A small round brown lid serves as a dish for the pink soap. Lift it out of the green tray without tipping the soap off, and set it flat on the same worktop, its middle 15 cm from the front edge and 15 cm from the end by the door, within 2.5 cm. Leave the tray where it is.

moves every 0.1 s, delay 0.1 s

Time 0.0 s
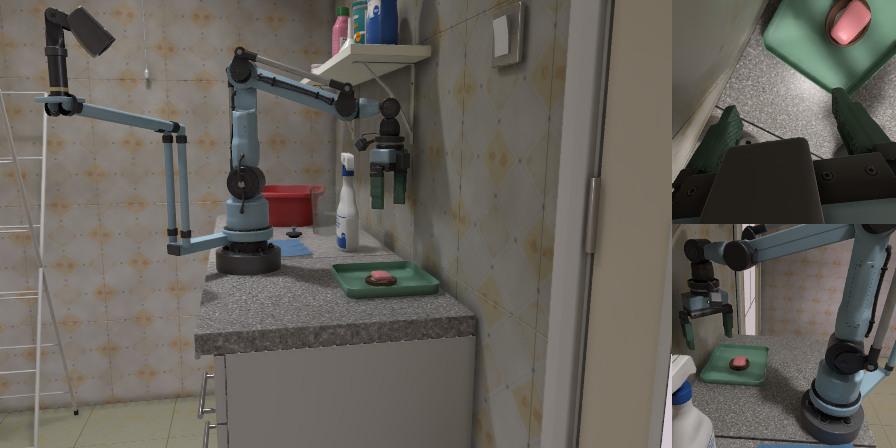C510 R531543567500600500444500417094

hold
R499502498500502500500
R498504494500506500500
R497509487500511500500
R496513481500515500500
R495517476500517500500
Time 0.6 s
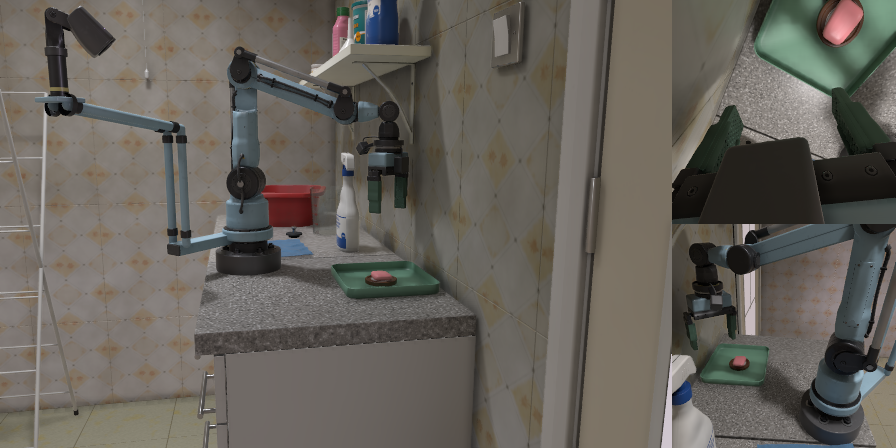C510 R529547562500600500432500426094

R494519474500517500500
R493520473500517500500
R493521473500518500500
R494522473499518501500
R494523474499517501500
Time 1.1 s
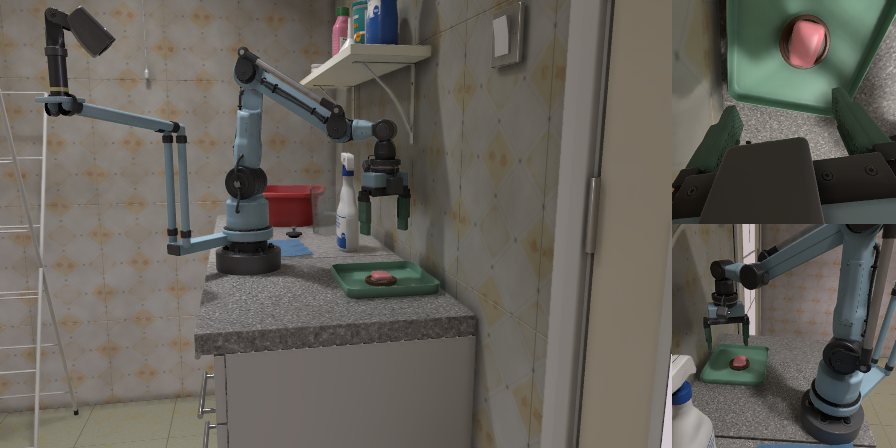C510 R526558548500600500412500452094

R494523476500517500500
R495522480500517500500
R497519486499515500500
R498515492499512500500
R499509497500507500500
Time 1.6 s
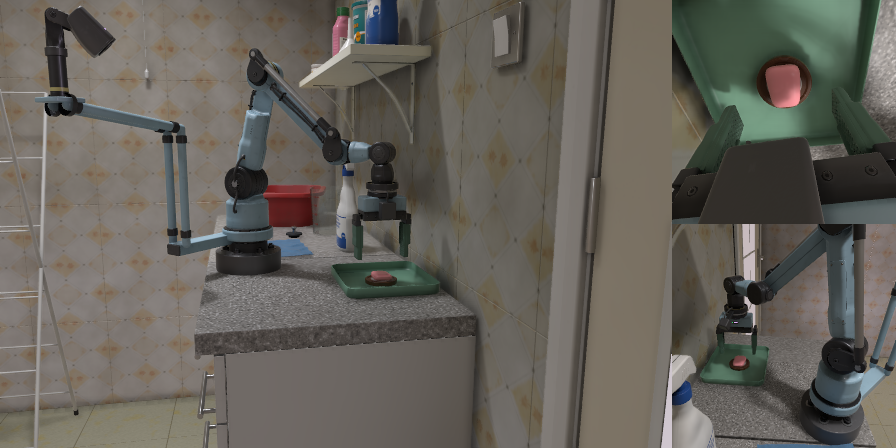C510 R524569539500600500402500479094

R500503499500503500500
hold
hold
R500501500
R500508500
R500516500
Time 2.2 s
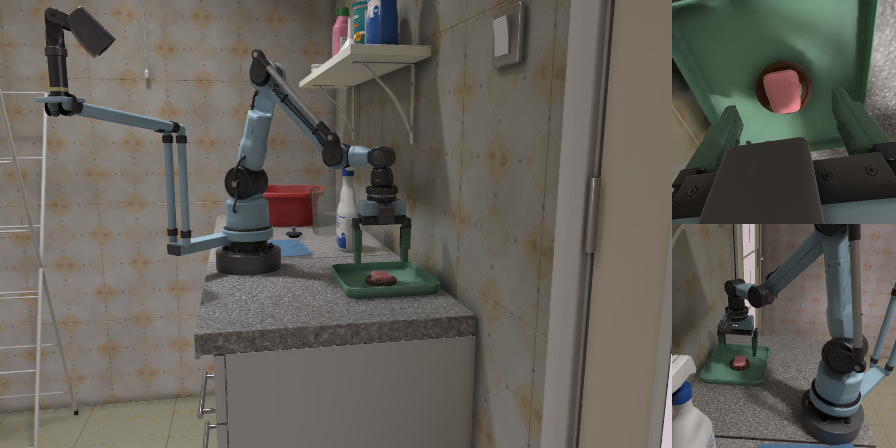C510 R524570539500600500402500481094

R500520500
R500520500
R500516500
R500511500
R500506500
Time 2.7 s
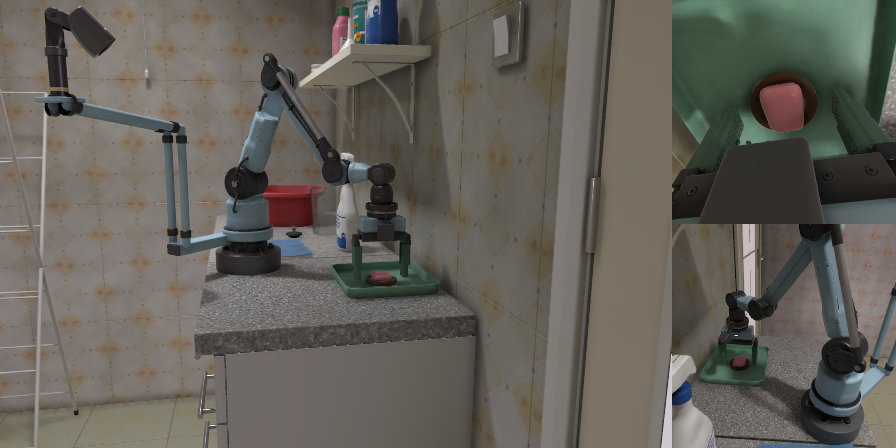C510 R524579539500600500402500481094

hold
hold
R500500500500500500472
hold
hold
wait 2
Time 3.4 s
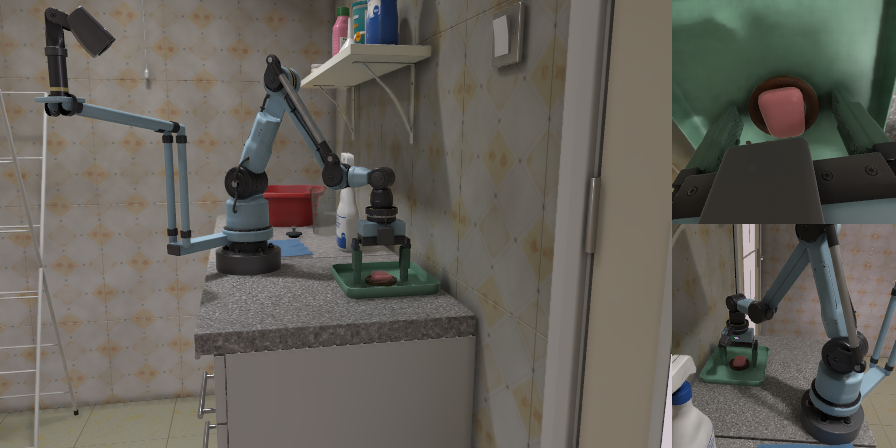C510 R524580539500600500402500481078

hold
hold
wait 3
R500494500
R500487499
R499480499
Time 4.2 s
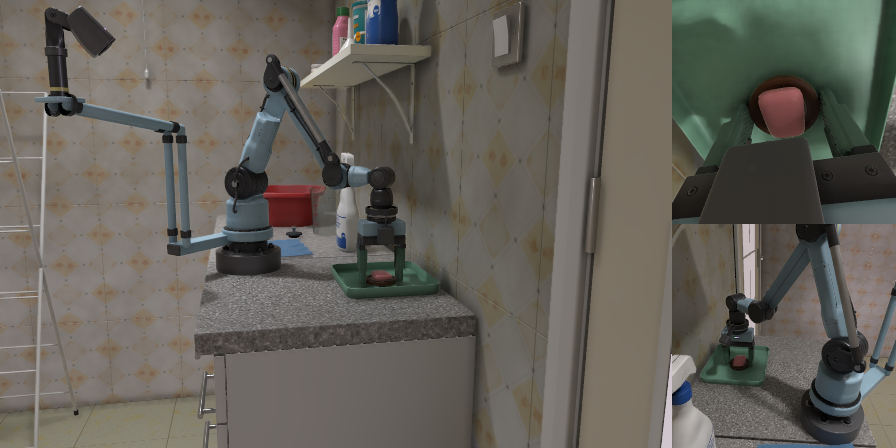C510 R524579539500600500402500481071

R497477498
R494480497
R493486496
R495493498
R498498499
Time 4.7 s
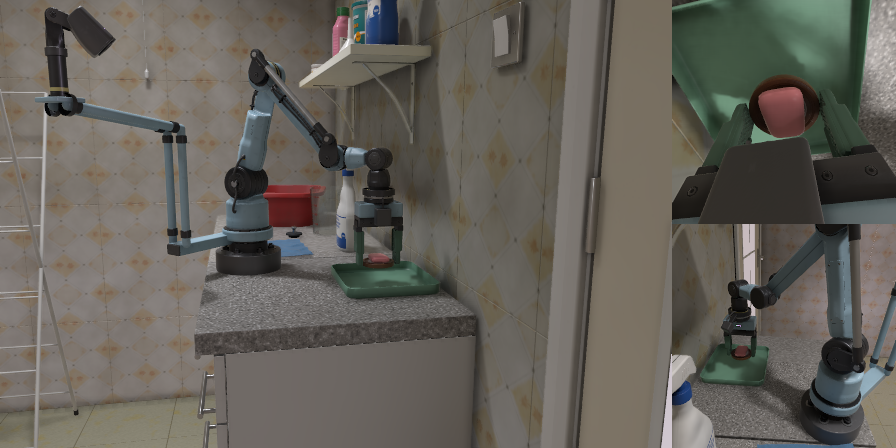C510 R522569537500600500402500481071

hold
hold
R493500497
R485500492
R475500486
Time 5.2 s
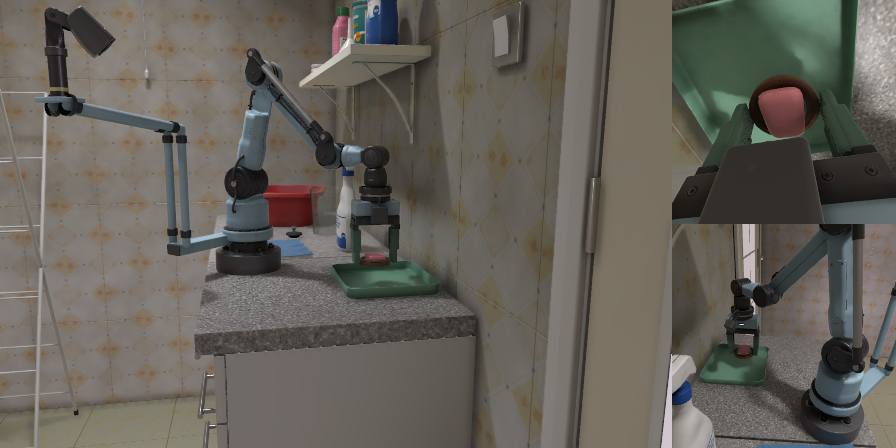C510 R519569535500600500402500481071

R465500481
R458500477
R454500475
R453500474
R452501474
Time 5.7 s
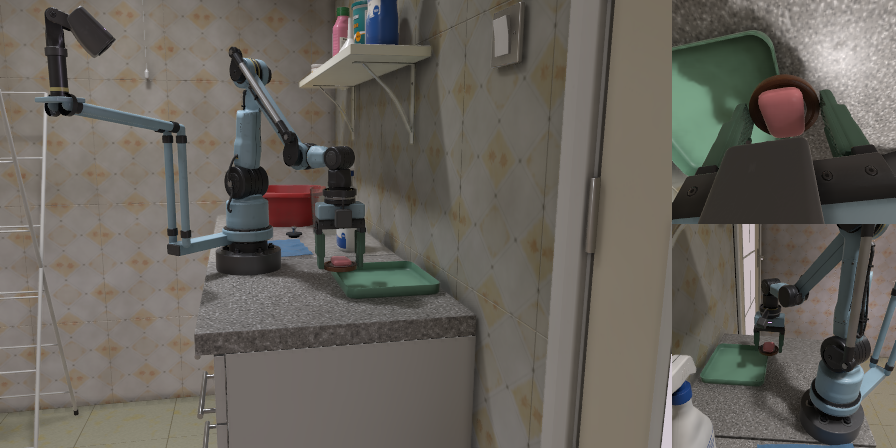C510 R497569523501600500402501481071

R453503474
R453505474
R458511476
R466516481
R478520487
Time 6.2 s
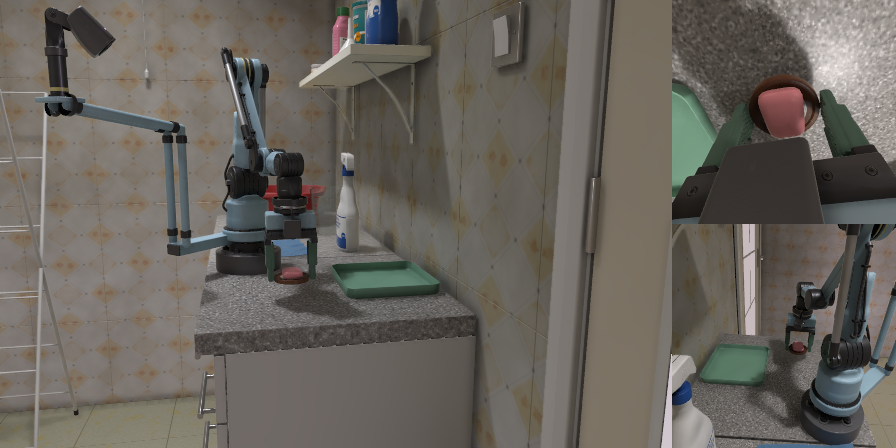C510 R474574511501600500402501481071

R488521493
R496517497
R499512499
R500506500
hold
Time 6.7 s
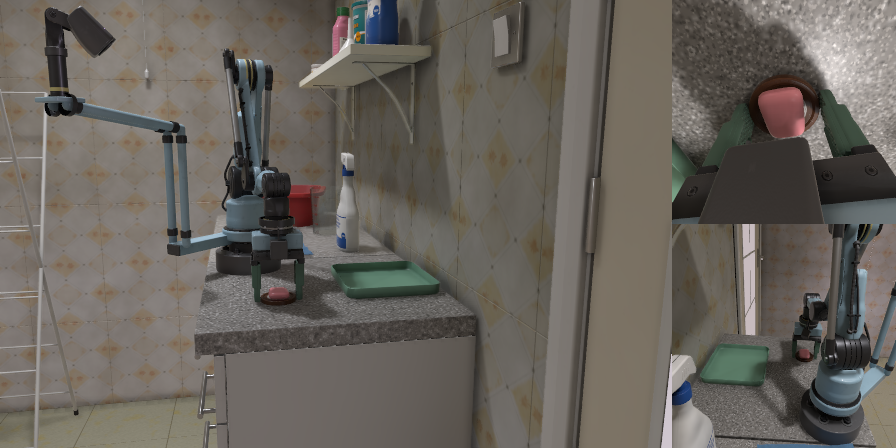C510 R471581509500600500402500481071

hold
hold
R500501500500500500523
hold
hold
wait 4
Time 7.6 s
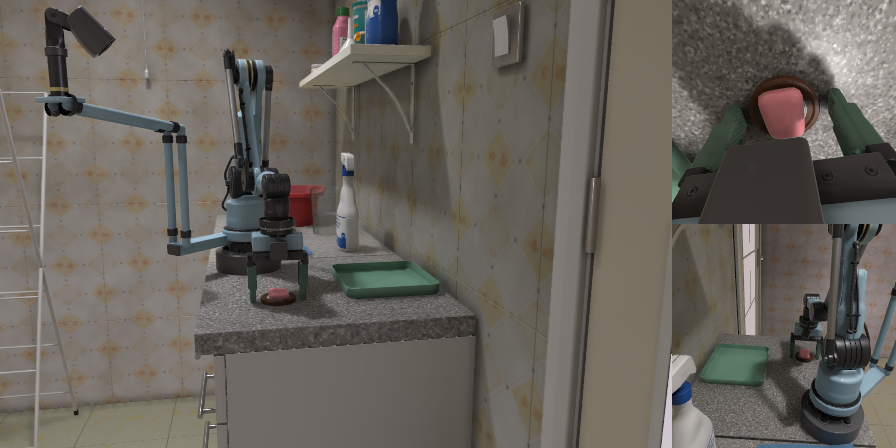C510 R471582509500600500402500481094

hold
R500494500
R500484500
R500470500
R500457500
R500455500
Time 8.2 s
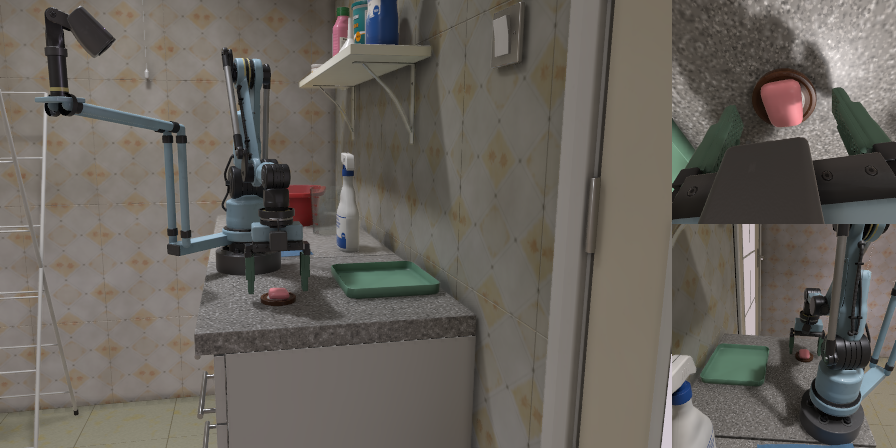C510 R471572509500600500402500481094

R500464500
R500477500
hold
hold
hold
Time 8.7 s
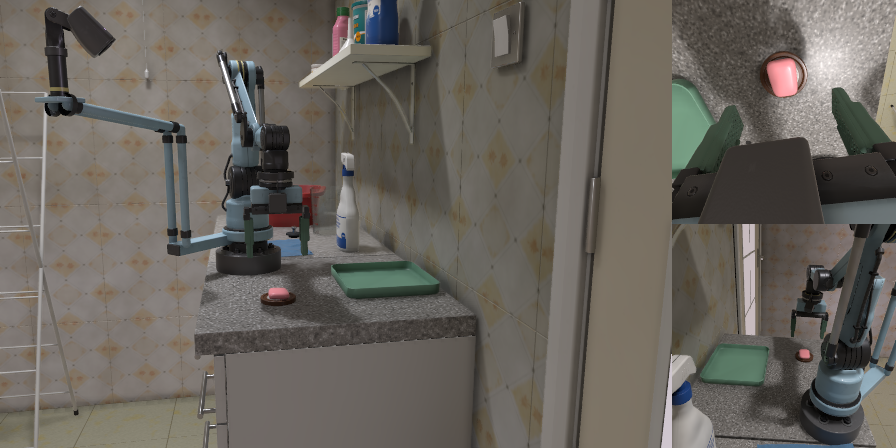C510 R471559509500600500402500481094

hold
hold
hold
hold
hold
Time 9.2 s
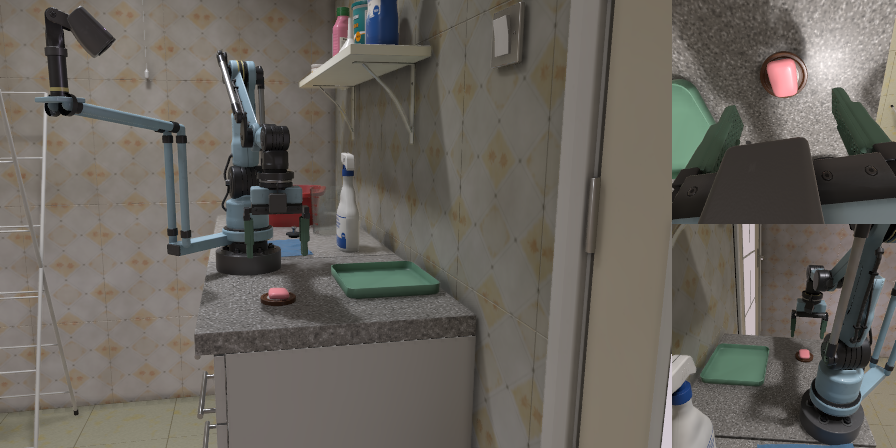C510 R471559509500600500402500481094

hold
hold
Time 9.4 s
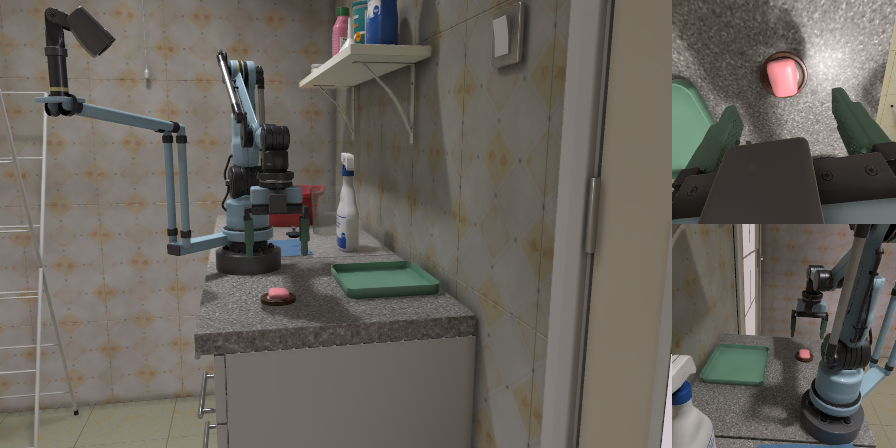C510 R471559509500600500402500481094

hold
hold
hold
hold
hold
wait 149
done
